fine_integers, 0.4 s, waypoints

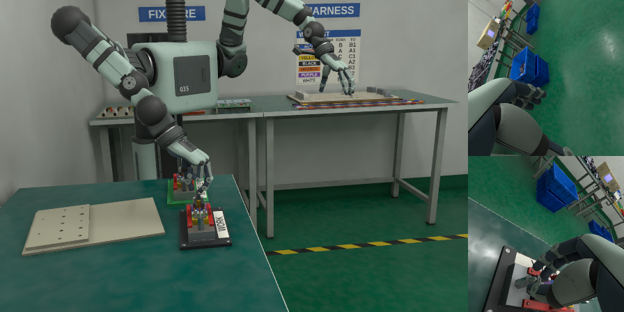R 527 -289 75, 0 -1 -100, 86 50 0, 13, tips 12 26 105, 21 52 105, 5 52 105, -9 35 51. L 482 289 235, 0 0 -100, -100 0 0, 81, tips 13 10 103, 18 -89 104, 3 -89 105, -11 -90 102. Base. Camera 1299 -837 416, -73 63 -27, 66 75 -3
52685,-28917,7509,15631,27213,-68,1297,1175,2644,10451,2061,5231,10546,500,5171,10493,-851,3505,5104,48168,28859,23545,22210,-22208,-31,8060,1262,1029,10332,1774,-8899,10427,337,-8949,10526,-1055,-9013,10209,0,0,0

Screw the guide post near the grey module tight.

52685,-28842,7552,14180,28000,-61,1374,1186,2579,10465,1958,5308,10529,497,5198,10492,-851,3405,5504,48141,28893,23551,22212,-22209,-4,8060,1262,1029,10332,1774,-8899,10427,337,-8949,10526,-1055,-9013,10209,-1,-8,-3
